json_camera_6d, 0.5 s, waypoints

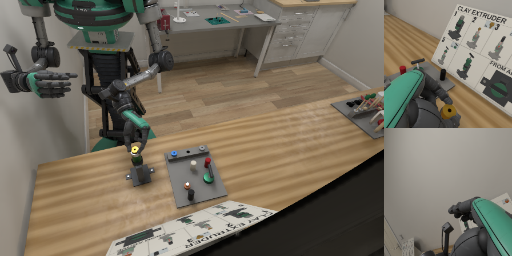R -389 -160 645, 95 -12 28, 30 34 -89, 96, tips 15 -12 123, 21 106 124, 4 106 125, -13 107 122, -28 104 102. L -198 73 704, -14 99 4, -98 -14 10, 9, tips 15 -30 124, 16 -64 125, 6 -45 65, -10 -43 57, -22 -41 52. Camera 737, 7 -68 -73
{"right": {"position": [-0.389, -0.160, 0.645], "rotation": [-0.013, -0.931, -0.365, 0.304, 0.344, -0.888], "gripper": 0.096, "thumb": [0.015, -0.012, 0.123], "index": [0.021, 0.106, 0.124], "middle": [0.004, 0.106, 0.125], "ring": [-0.013, 0.107, 0.122], "little": [-0.028, 0.104, 0.102]}, "left": {"position": [-0.198, 0.073, 0.704], "rotation": [-0.105, 0.025, -0.994, -0.984, -0.144, 0.100], "gripper": 0.009, "thumb": [0.015, -0.030, 0.124], "index": [0.016, -0.064, 0.125], "middle": [0.006, -0.045, 0.065], "ring": [-0.010, -0.043, 0.057], "little": [-0.022, -0.041, 0.052]}}

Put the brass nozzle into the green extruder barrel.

{"right": {"position": [-0.389, -0.160, 0.645], "rotation": [-0.013, -0.931, -0.365, 0.304, 0.344, -0.888], "gripper": 0.096, "thumb": [0.015, -0.012, 0.123], "index": [0.021, 0.106, 0.124], "middle": [0.004, 0.106, 0.125], "ring": [-0.013, 0.107, 0.122], "little": [-0.028, 0.104, 0.102]}, "left": {"position": [-0.198, 0.075, 0.706], "rotation": [-0.105, 0.026, -0.994, -0.984, -0.145, 0.100], "gripper": 0.000, "thumb": [0.016, -0.038, 0.122], "index": [0.017, -0.055, 0.123], "middle": [0.006, -0.045, 0.064], "ring": [-0.010, -0.043, 0.056], "little": [-0.021, -0.041, 0.052]}}
